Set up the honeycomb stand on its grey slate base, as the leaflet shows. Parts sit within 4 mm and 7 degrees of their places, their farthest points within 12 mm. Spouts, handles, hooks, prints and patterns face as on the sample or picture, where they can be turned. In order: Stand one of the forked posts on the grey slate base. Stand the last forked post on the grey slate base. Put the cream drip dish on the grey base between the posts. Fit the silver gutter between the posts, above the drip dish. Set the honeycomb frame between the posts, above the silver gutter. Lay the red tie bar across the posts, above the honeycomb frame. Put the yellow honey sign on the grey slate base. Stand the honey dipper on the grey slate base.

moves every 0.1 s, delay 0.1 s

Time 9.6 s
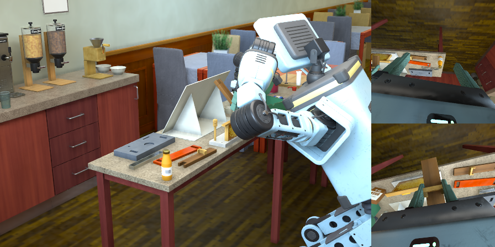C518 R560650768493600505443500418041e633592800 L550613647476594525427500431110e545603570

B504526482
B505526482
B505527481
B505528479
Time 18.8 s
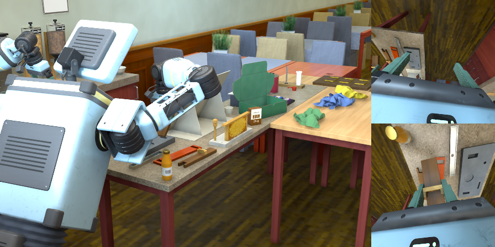C518 R479650719505600507414500551041e517592649 L358613719523594526426500567110e281603718

hold
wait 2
B500501499
B500503497
B501504496
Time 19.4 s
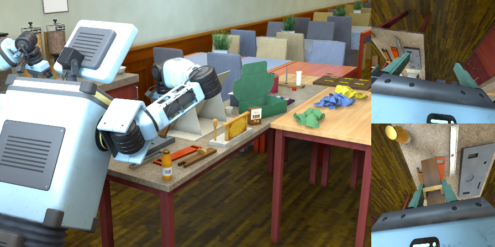C518 R479650719505600507414500551041e517592649 L358613719523594526426500567110e281603719

B501505495
B501507493
B501509491
B501510490
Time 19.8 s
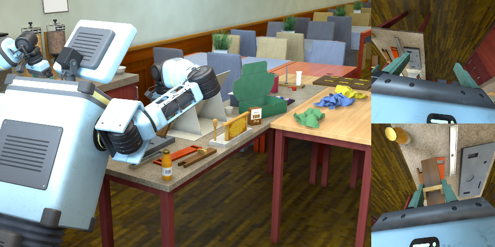C518 R479650718505600507415500552041e515592648 L358613721523594525427500568110e280603722

B501511489
B501512488
B502514487
B502515485
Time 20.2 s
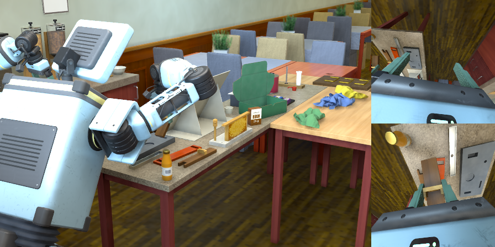C518 R478650718505600507417500555041e511592646 L357613725524594524429500571110e280603729

B502517483
B502518482
B502519481
B503520480
